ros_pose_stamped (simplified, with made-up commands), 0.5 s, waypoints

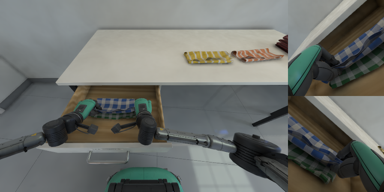R 471 25 700, 35 4 -94, 93 11 35, 0, tips 16 38 125, 22 52 126, 3 52 126, -13 48 122, -28 50 110. L 468 243 697, 35 -3 -94, -93 9 -35, 0, tips 15 -38 125, 23 -52 126, 3 -53 126, -13 -48 122, -28 -50 110. Base. Head 0 35. Camera 210 0 1151, 61 0 -79, 0 -100 0
right_pose: {position: {x: 0.4712, y: 0.0247, z: 0.7001}, orientation: {x: 0.653, y: 0.736, z: 0.133, w: 0.119}}
right_gripper: {position: 0.0000}
right_thumb: {thumb_x: 0.0162, thumb_y: 0.0381, thumb_z: 0.1247}
right_index: {index_x: 0.0215, index_y: 0.0525, index_z: 0.1263}
right_middle: {middle_x: 0.0026, middle_y: 0.0518, middle_z: 0.1261}
right_ring: {ring_x: -0.0129, ring_y: 0.0481, ring_z: 0.1215}
right_little: {little_x: -0.0276, little_y: 0.0503, little_z: 0.1097}
left_pose: {position: {x: 0.4680, y: 0.2434, z: 0.6975}, orientation: {x: -0.660, y: 0.730, z: -0.131, w: 0.120}}
left_gripper: {position: 0.0000}
left_thumb: {thumb_x: 0.0152, thumb_y: -0.0380, thumb_z: 0.1254}
left_index: {index_x: 0.0228, index_y: -0.0516, index_z: 0.1261}
left_middle: {middle_x: 0.0031, middle_y: -0.0535, middle_z: 0.1263}
left_ring: {ring_x: -0.0128, ring_y: -0.0480, ring_z: 0.1219}
left_little: {little_x: -0.0280, little_y: -0.0501, little_z: 0.1095}
base: {forward: 0.0000, left: 0.0000, turn_left: 0.000}
head: {pan: -0.001, tilt: 0.618}

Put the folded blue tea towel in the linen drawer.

right_pose: {position: {x: 0.4709, y: 0.0243, z: 0.6993}, orientation: {x: 0.653, y: 0.735, z: 0.135, w: 0.121}}
right_gripper: {position: 0.0326}
right_thumb: {thumb_x: 0.0154, thumb_y: 0.0234, thumb_z: 0.1238}
right_index: {index_x: 0.0207, index_y: 0.0694, index_z: 0.1248}
right_middle: {middle_x: 0.0044, middle_y: 0.0699, middle_z: 0.1256}
right_ring: {ring_x: -0.0124, ring_y: 0.0697, ring_z: 0.1216}
right_little: {little_x: -0.0277, little_y: 0.0721, little_z: 0.1090}
left_pose: {position: {x: 0.4687, y: 0.2432, z: 0.6978}, orientation: {x: -0.660, y: 0.730, z: -0.132, w: 0.121}}
left_gripper: {position: 0.0319}
left_thumb: {thumb_x: 0.0145, thumb_y: -0.0228, thumb_z: 0.1247}
left_index: {index_x: 0.0208, index_y: -0.0697, index_z: 0.1249}
left_middle: {middle_x: 0.0039, middle_y: -0.0703, middle_z: 0.1255}
left_ring: {ring_x: -0.0124, ring_y: -0.0698, ring_z: 0.1219}
left_little: {little_x: -0.0279, little_y: -0.0721, little_z: 0.1095}
head: {pan: -0.001, tilt: 0.621}
